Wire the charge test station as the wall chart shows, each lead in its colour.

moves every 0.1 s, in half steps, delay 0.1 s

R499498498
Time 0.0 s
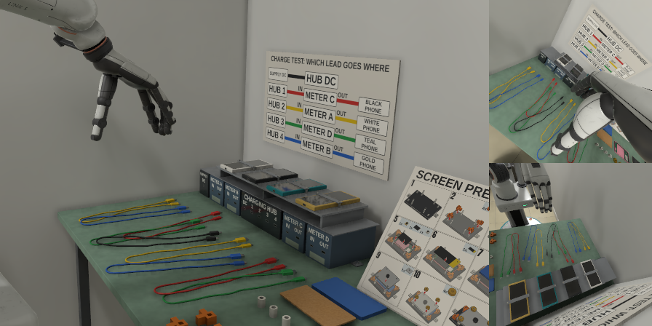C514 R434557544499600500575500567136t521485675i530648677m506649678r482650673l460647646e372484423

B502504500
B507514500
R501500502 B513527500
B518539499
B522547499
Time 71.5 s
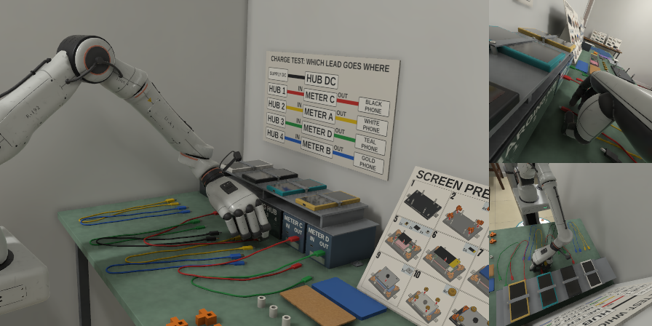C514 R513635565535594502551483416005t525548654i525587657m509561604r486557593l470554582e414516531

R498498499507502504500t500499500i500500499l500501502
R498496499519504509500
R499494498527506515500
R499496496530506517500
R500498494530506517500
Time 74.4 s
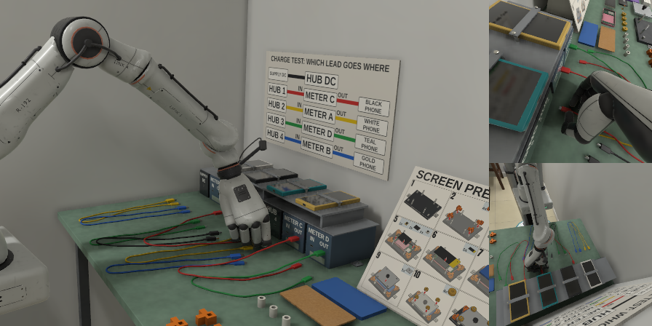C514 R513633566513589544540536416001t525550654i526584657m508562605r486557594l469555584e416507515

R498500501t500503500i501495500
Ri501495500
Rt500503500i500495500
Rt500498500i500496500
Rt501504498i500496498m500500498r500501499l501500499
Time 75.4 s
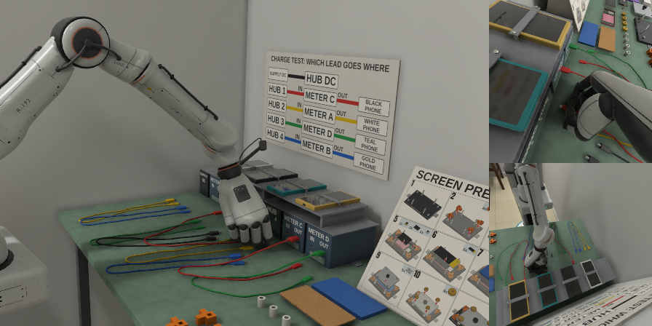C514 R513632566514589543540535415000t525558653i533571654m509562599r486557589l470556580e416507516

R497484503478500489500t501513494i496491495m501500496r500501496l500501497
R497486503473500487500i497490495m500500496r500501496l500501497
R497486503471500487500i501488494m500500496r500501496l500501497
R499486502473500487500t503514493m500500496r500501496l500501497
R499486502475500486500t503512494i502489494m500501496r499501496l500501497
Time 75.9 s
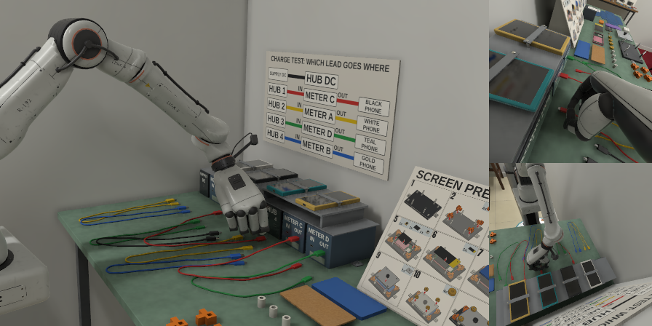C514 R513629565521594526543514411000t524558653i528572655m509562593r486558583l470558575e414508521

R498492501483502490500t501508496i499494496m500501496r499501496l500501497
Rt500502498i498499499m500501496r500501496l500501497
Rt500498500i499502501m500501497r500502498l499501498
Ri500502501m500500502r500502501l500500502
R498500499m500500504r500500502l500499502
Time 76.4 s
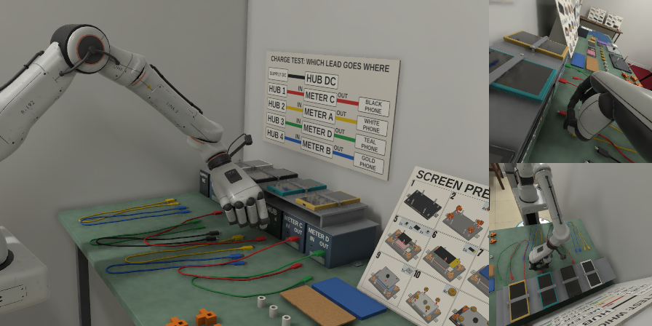C514 R513627565528595513543500410000t524556654i528574656m509564587r486560578l468560570e413511525

R497510497t500499500i500503500m500499507r500499502
R495518495t500496500i499506500m500499508r500498506l501498504
R495522495t500495501i498507501m500500508r500498512l502497511
R495518497m500500509
R497508497t500499501m500500508
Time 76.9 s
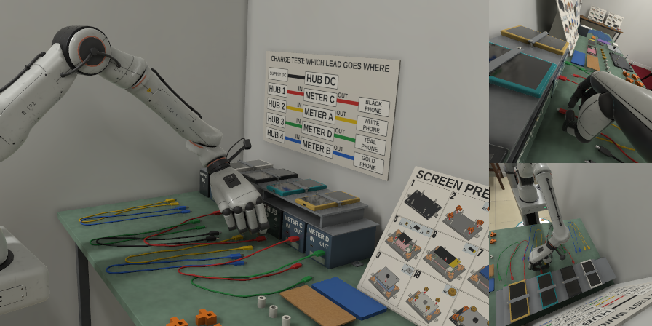C514 R513631564528595513543500410000t524552654i527580656m509563597r486558586l469557577e414512526

Rm500499505r500500503l500500502
Rr500500502l500499502
Rm499500501
hold
Rm500500501
Rt501501500
hold
Rt500501500
hold
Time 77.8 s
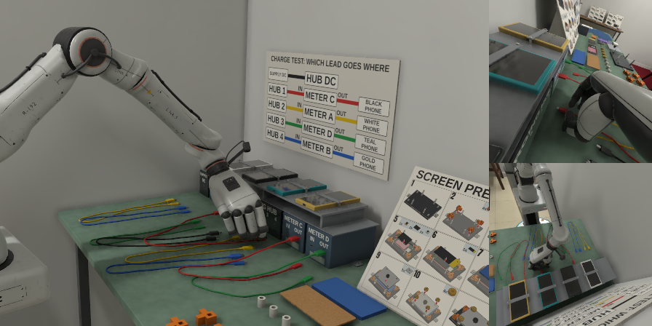C514 R512632564528595513543500410000t524552655i526583657m509562605r486557593l470555585e414512526

hold
R505504503500502500500
R508510506
R505514503500502500500
R502512499
R499506498
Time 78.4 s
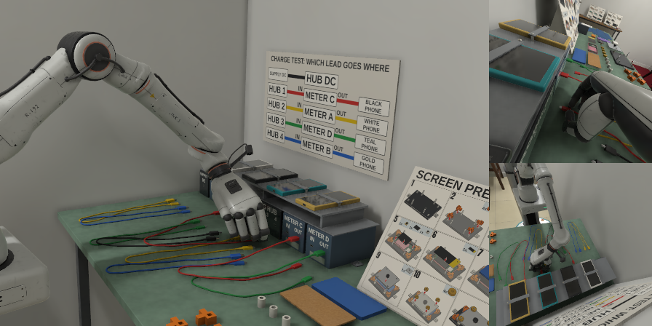C514 R514634565528595513541500409000t524552655i526583657m509562605r486557593l470555585e416514527

hold
hold
hold
hold
R499500498
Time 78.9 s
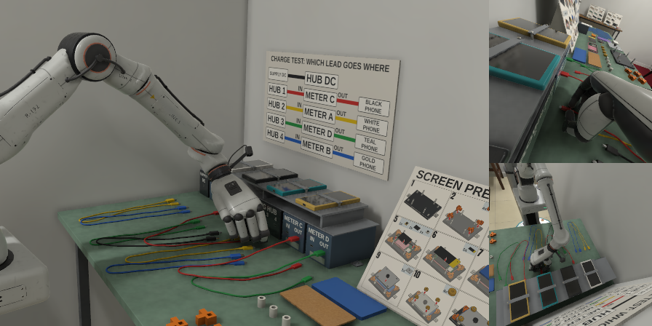C514 R514635565528595513541500409000t524552655i526583657m509562605r486557593l470555585e416515527

hold
R500502500
hold
R499502498
hold
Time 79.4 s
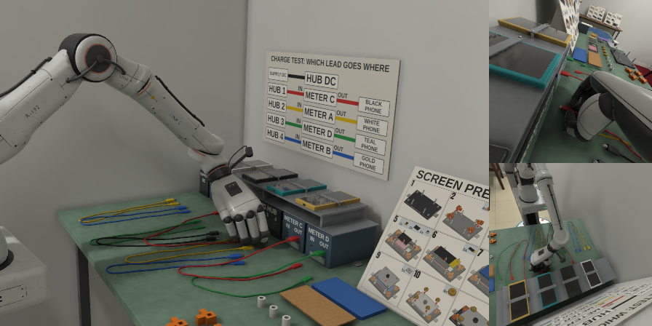C514 R514636565528595513541500409000t524552655i526583657m509562605r486557593l470555585e416515528

R499502498
R499498498i500499500
Ri500499499
Ri500498499
hold
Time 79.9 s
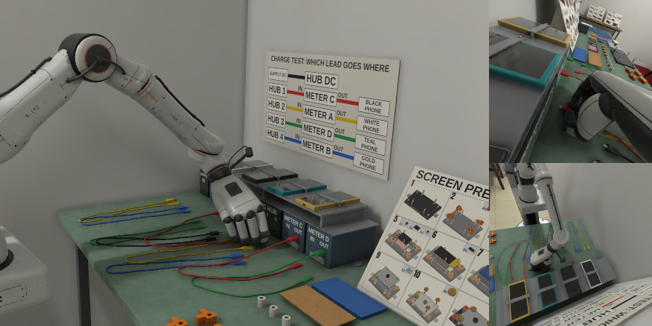C514 R514636565528595513541500409000t524552655i526582657m509562605r486557593l470555585e416515528

hold
Rt501501500
Ri500498500
R498500499
R498502499t500501499
hold
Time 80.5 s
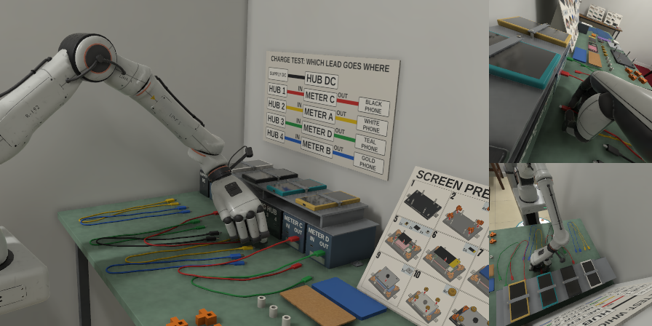C514 R514636565528595513541500409000t525552655i526581657m509562605r486557593l470555585e416515528

Ri500498499
R499502498
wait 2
Rl501500499
Rt500503499i500497499m500500497r500500498l501501497
Rm500499495r500500496l501501496
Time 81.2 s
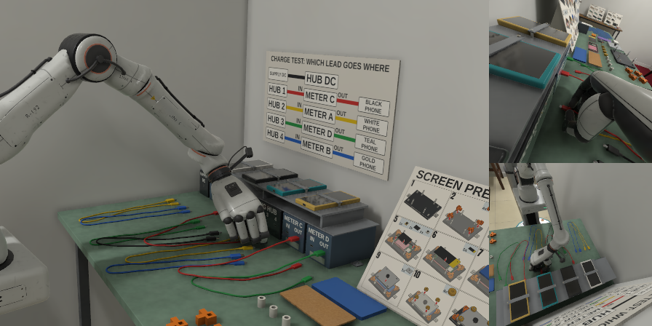C514 R514636565528595513541500409000t525552654i526581656m509562605r486557593l470555585e416515528

Rr500500496
Rm500500495r500500496l500500496
Rm500500496r500500496
Rm500500496l500501497
Rm500501497r499501497l500501498
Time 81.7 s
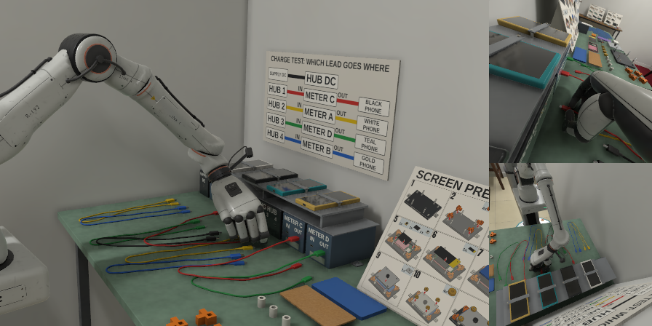C514 R514636565528595513541500409000t525552654i526581656m509561598r486557587l470556579e416515528

hold
R499494498r499502499
R499486496m500500501r500501500
R498476494t501504498i501496498r500501501l501500501
R498468494t500503499
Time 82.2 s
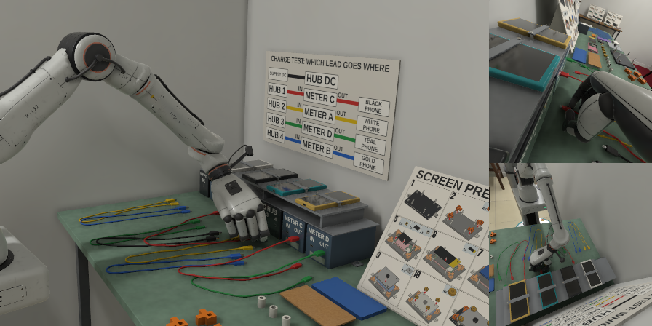C514 R514634565528595513542500409000t525553654i526580657m509562596r486559585l469557577e416515527

R500470494m500501498r500501498l500501499
R499484496m500501497r500501497l500501497
R499496498m500501496r500501496
Rl501501498
hold
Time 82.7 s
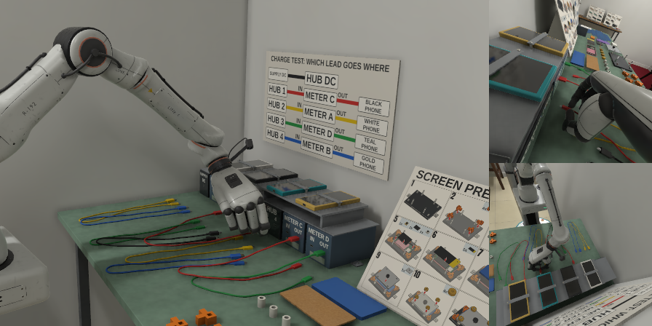C514 R514630564528595513542500409000t525554654i526580657m509563592r486560582l469558575e414512526

hold
R498512501
R499524502m500500499r499501499l500500499
R499526502
R499518502t500502500i500497499
R500510500t500501500i500499500r501500500
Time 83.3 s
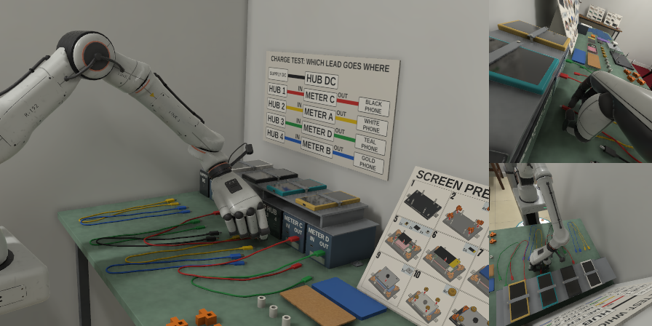C514 R514634565528595513541500409000t525554654i526580657m510563591r485560581l469559574e416514527

R499502498t500499500i500501500m500500501r501499501l501500501
Rt500498500i500502500
Rt500497500i500503500
Rt500497500i500503500
hold
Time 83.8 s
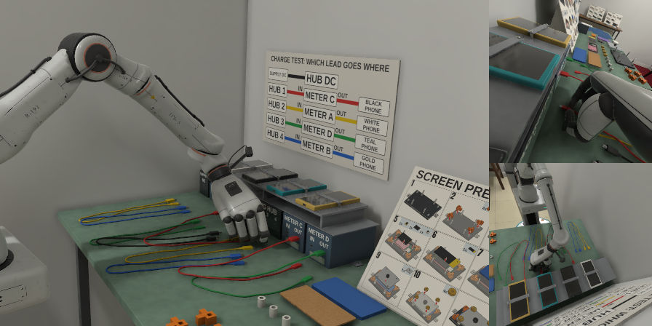C514 R514636565528595513541500409000t525552654i526582657m510563592r486560582l469559574e416515527

Rt500498500i500502500m500499506r500498504l500499502
R499498498502500501500m499500508r500496505l501497507
R499496496512498507500m499500509r499498508
R500494494524498512500m500499507r499500506l500500504
R502492491529498513500m500500503r500501505l500500503
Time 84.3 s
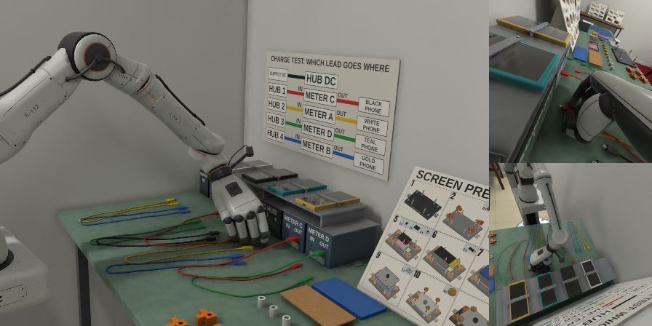C514 R514635565525595519542507409004t525549654i526585657m509563601r486556589l470556581e416512524

R500494494529496513500m500500503r500500503
R501494496517498510500m500500502r500500502
Ri499500500l500499502
hold
Rr500500501
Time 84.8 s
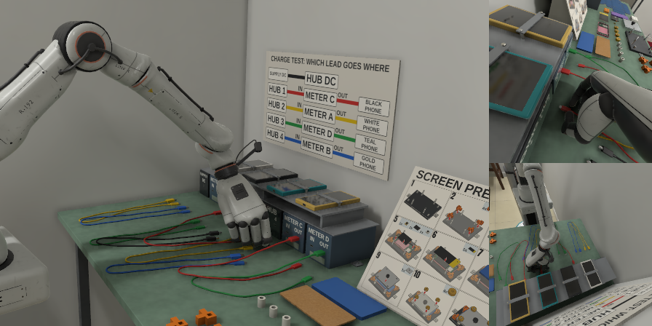C514 R514634565517592534542524412004t525549654i526585657m509562605r486557593l470556583e416509519

Rt500502501i500497500
Rt500504501i501495500l501500500
Rt500504500
Rt500504500i501495500
Rt500503500i500495500
Rt500499500i500499500
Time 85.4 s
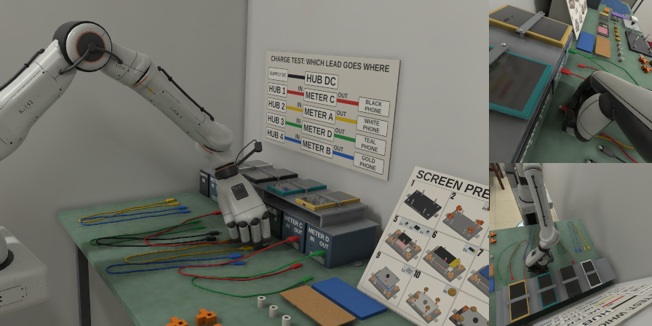C514 R514634565517592534542524412000t525552655i526581657m509562605r486557594l470555585e416509519

Rt501505496i501494496m500500498r500501498l500500498
Rt501511493i502489493m500500495r500500496l501500496
R498496499t502516491i503486491r500500496
R499488498499500498500m500500495r500500496l501501496
R499480498495498495500t502517491i503485491m500500496r500500496l501501496
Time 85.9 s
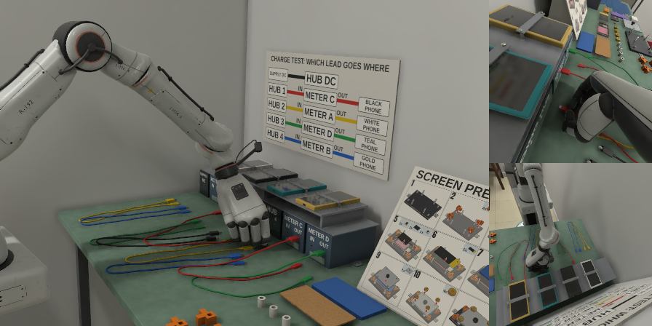C514 R514634565518592534542524412000t525552655i527579657m509562600r486557590l470555581e416509519

R501478496485498492500m500500496r500500496
R501478496478498489500m500500496r500501496l500501497
R503478495475498486500m500500496r500501496l500501497
R503480495475498486500m500500496r500501496l500501497
R501488496485500492500m500500496r499501496l500501497
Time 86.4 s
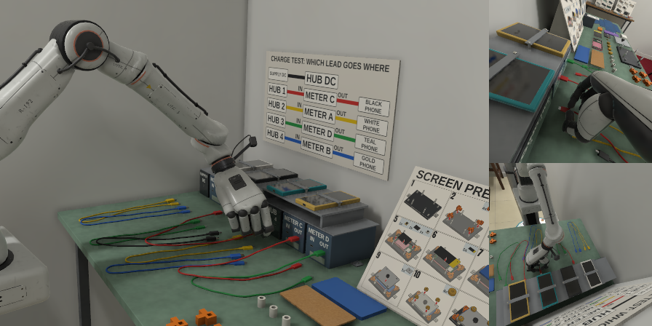C514 R515628563525595519545506411000t524552655i528579657m509562593r486558584l470557575e414509523

hold
Rm500502498r499502498l500501498
hold
R501496498
R514492482t503517492m500500499r500502499l500501500
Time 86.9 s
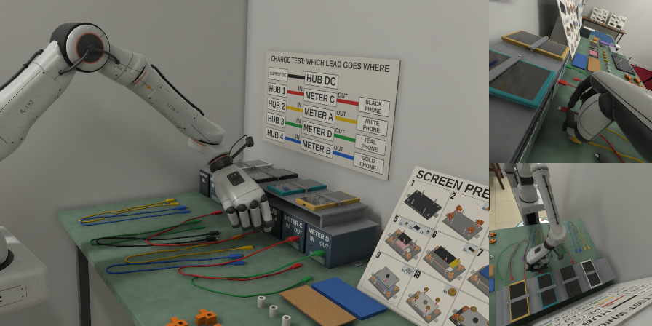C514 R515628562527595515545501411000t524552655i528579657m509564590r486559580l469559572e414510523

R527486463500502500500
R536488459
R538494466500502500500
R533504485
R521508502
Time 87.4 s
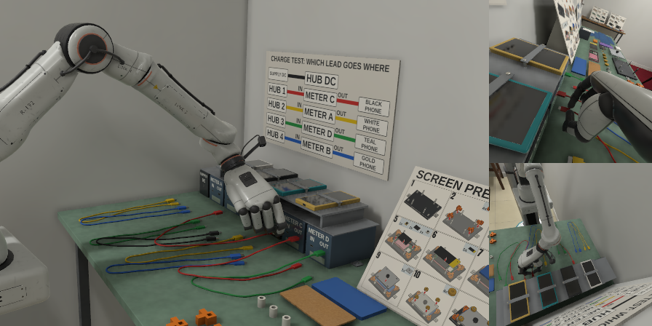C514 R524626554527595514544501410000t524552655i528579657m509564589r486561579l469560572e417510520

R510506507
Rt504517491i501485492
hold
R498498499499500498500
R499498498
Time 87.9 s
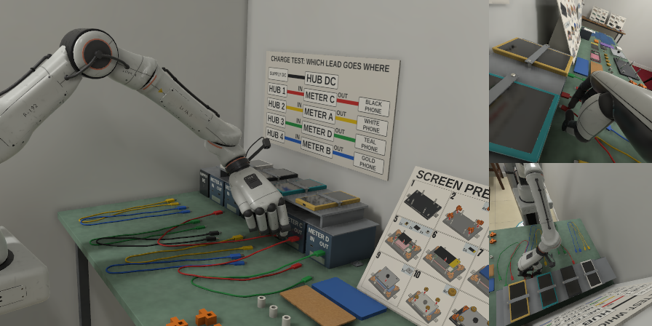C514 R526627556528595514544501410000t525552655i526579657m509564589r486561579l469560572e419513521

hold
hold
hold
R498498499500490500500
R499498498500478500500
R501496498500474500500
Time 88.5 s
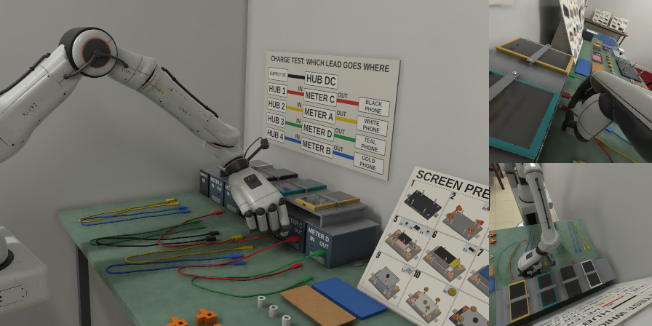C514 R526627556527595515549500413000t525552655i526579657m509564589r486561579l469560572e419512521

R499496498502476499500
R498496499502486499500
hold
hold
hold
R500500500t502519489i503484490
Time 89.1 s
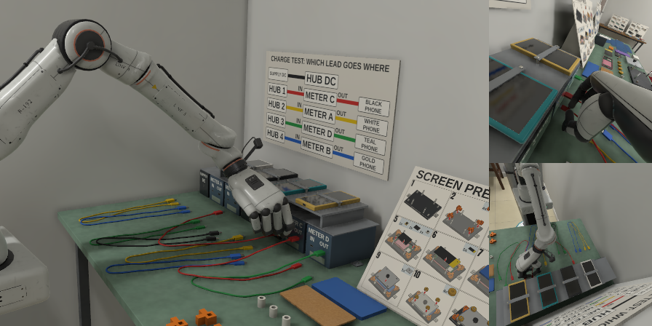C514 R526627556525595519560500420000t525552655i526579657m509564589r486561579l469560572e417508517

R502500501i504483490
R505498503
R507496502
R508496506
R508496508
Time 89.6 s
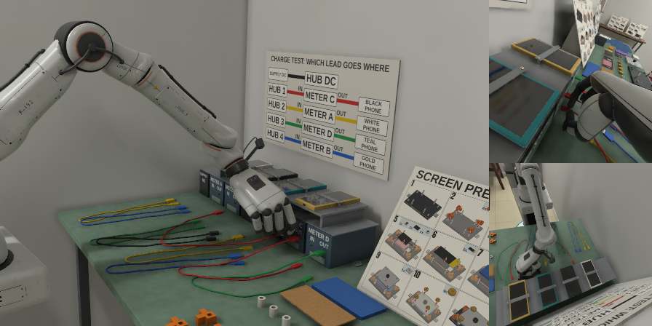C514 R527627556525595519560500420000t524553655i529580657m509564589r486561579l469560572e417509517

hold
hold
Rt506517491i500481488
hold
hold
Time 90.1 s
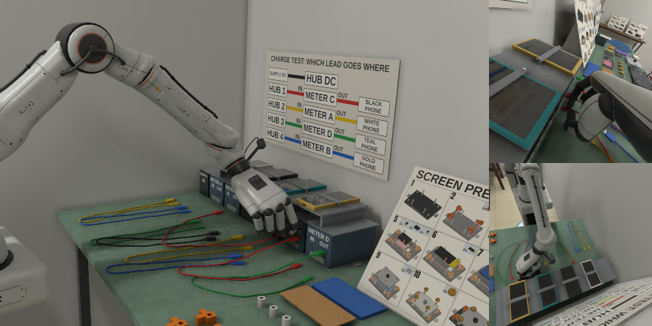C514 R528627557525595519560501420000t523557652i531581659m509564589r486561579l469560572e418510518

Rt506514494i499479485
Rt502508499i498481486
Rt501503503i499484489
Rt501499505i502487492m500501499r500501499l500500499
Rt502497506i502490493
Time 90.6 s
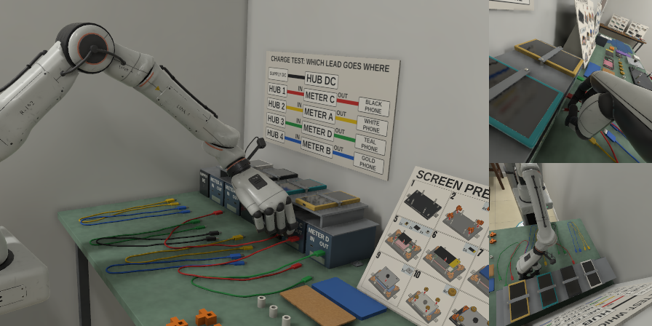C514 R528627557525595519560500420000t524565646i526579659m509564589r486561579l469560572e418510518

Rl501500500
Ri502489492m500500501
Rt502499504
Rt501505499i502490494r499500500
Rt501507498i502488493
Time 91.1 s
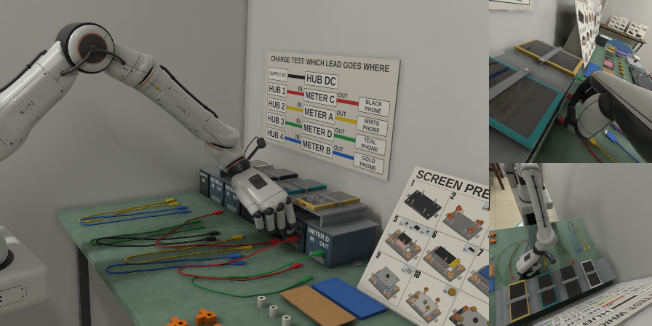C514 R528627557525595519560500420000t525560651i527576657m509564589r486562579l469560572e418510518

Rt501509497i502487492
Rt502510496i503485490
Rt502512495i503483489
Rm500500499r500500499
Rt502507497i503488492m500501496r500501497l499501498
Rt501503499i502493495
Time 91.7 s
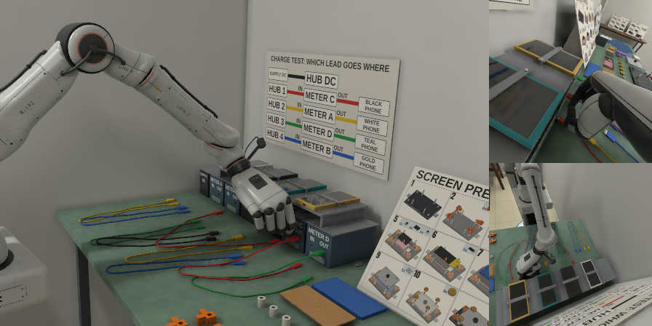C514 R528627557525595519560500420000t524561651i526575657m509564589r485562579l469560572e418510518

Rt500498501i500497498m500501496r500501497l499501498
Rt499496502i499500499m500500501r500501500l501499501
R495498497t500496502m500499504r500499502l501499502
R483496490t500493502i500504499m500497509r501496504l502498504
R471496485500502500500t500490502i499509500m500498509r500498509l501498507
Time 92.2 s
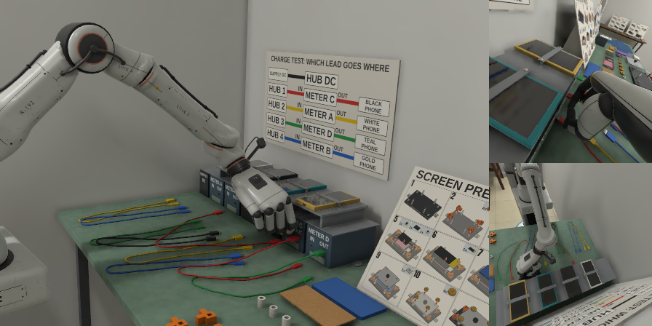C514 R528627557525595519560500420000t524557653i527576657m509565586r486562577l468560571e418510518

R458498485500510500500t499490501i498511500m500499512r500497509l501497507
R453502488498518501500l501497510
R452502493499522502500t500497500i499503500m499500508r500496506
R461504494499520502500t501500500m499499505r500498505l502498504
R478502496m500499504r500500503l501500502
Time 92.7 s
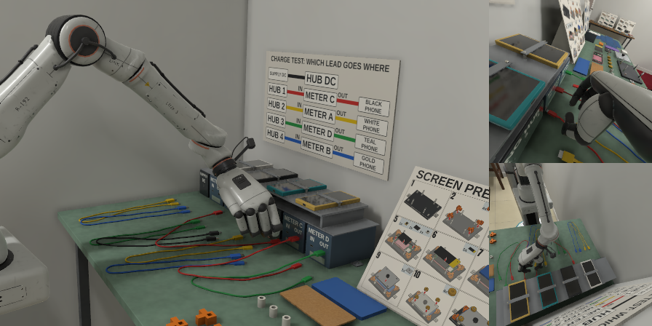C514 R517627554527595516551500414008t524546654i525588657m509563601r486557589l469556583e413506518

Rt500501500r500501502
Rr500501502
hold
hold
R508504508509508504500t500501500i500499500
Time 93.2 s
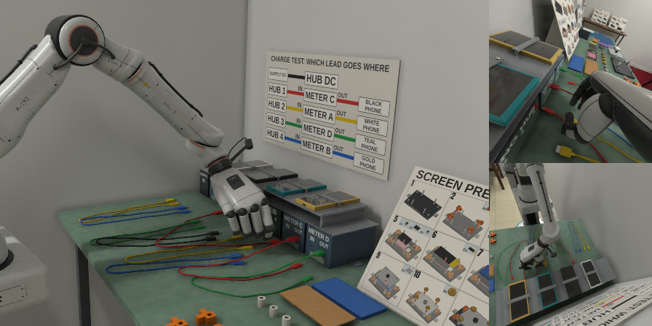C514 R515627553527595514547500412007t524547654i525588657m509561605r486557593l470556585e413506519

R519510517519516507500i500499499
R524514520521520509500t501504499i501496498m500500497r499501497l501500497
R524514520523520508500t500501500i500499500m499500500r499500500l501500500
R526514520519516507500t500503499i500497499m500500498r500501498l501500498
R527516515514510504500t500498501i500501501m500500502r500500502l500500501
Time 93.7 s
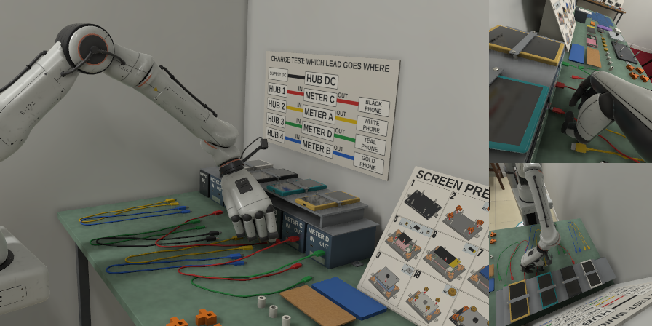C514 R519630559524594525533516407003t525549654i526585656m509561603r486557592l470556583e418511520

R517518508507504502500i500501501l500500501
R507516502t500498501
R502508499502500499500m500501501
Ri500499500
Ri500499500
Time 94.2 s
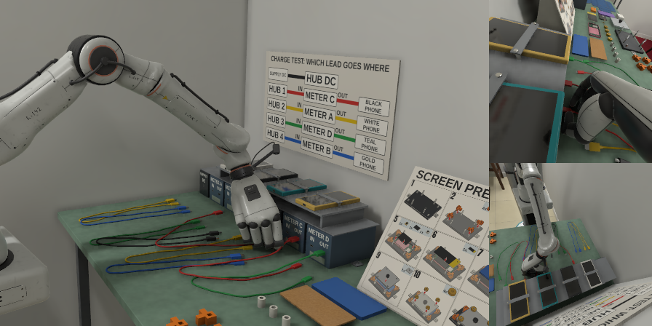C514 R524635561523593529528522407005t525548655i525586657m509561605r486557594l470556585e422516521

hold
Rt500503500i500497500
Rt500505500i500495500
hold
Rt500504500i501495500
Rt500503500i501495500
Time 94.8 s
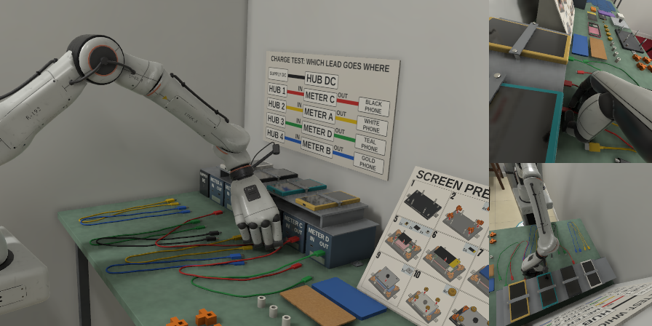C514 R524635561523593529528522407000t525552655i525582657m509562605r486557594l470556585e422516521

Rt500498500i501494500
Rt500503498i500495498m500500499r500500499l501500499
Rt501505497i501495497m500500497r500501497l501500497
R500498500t501507497i501495496m500500495r500500496l501500496
R496492499493494498500t501508497i501494497r500500496
